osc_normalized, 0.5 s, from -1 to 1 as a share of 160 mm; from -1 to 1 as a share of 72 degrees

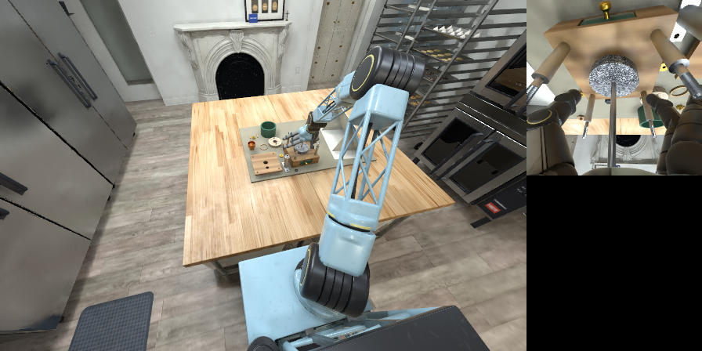R 834 -265 1043, 44 -5 -90, 12 99 1, 114, tips 0 -70 176, 30 126 156, 0 67 178, -30 119 162. Base. Camera 14 187 1793, 62 -14 -77, -22 -98 0

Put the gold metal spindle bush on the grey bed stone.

[0.002, 0.000, 0.051, 0.000, 0.000, 0.000, -0.48, 0.000, 0.000, 0.000, 0.000, -0.020, 0.014, 0.000, 0.000, 0.000, 0.000, 0.014, -0.010, 0.000, 0.000, 0.000]
